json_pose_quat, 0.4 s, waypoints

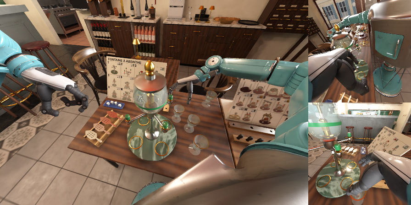R 425 -321 189, -38 49 -78, 81 58 -3, 86, tips 15 -4 124, 24 97 125, 6 97 125. L 420 105 328, -46 13 -88, 26 97 1, 34, tips 15 -13 111, 16 -81 111, 6 -43 74. Base. Camera 149 -36 575, 60 -30 -74, -45 -89 0
{"right": {"position": [0.425, -0.321, 0.189], "rotation": [0.299, -0.435, -0.838, -0.140], "gripper": 0.086, "thumb": [0.015, -0.004, 0.124], "index": [0.024, 0.097, 0.125], "middle": [0.006, 0.097, 0.125]}, "left": {"position": [0.420, 0.105, 0.328], "rotation": [0.244, -0.124, -0.961, -0.034], "gripper": 0.034, "thumb": [0.015, -0.013, 0.111], "index": [0.016, -0.081, 0.111], "middle": [0.006, -0.043, 0.074]}, "base": [0.000, 0.000, 0.000]}

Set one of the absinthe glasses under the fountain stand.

{"right": {"position": [0.415, -0.335, 0.132], "rotation": [0.307, -0.436, -0.831, -0.159]}, "left": {"position": [0.420, 0.105, 0.327], "index": [0.016, -0.081, 0.112]}}
